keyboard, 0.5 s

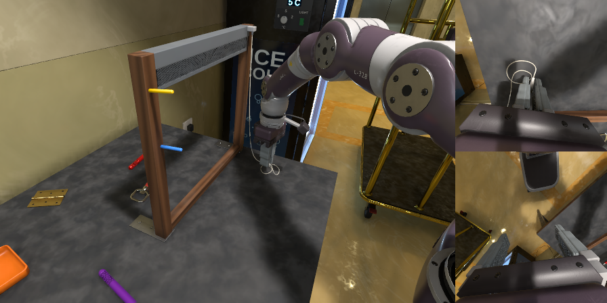R 459 171 519, 0 100 0, -88 0 -48, 94. L 134 446 658, 0 100 -1, -61 -1 -80, 12. Camera 1296, 2 54 84, 100 -4 0

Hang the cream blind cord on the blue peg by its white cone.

L> a3 r7 s3 i1 q1 x11
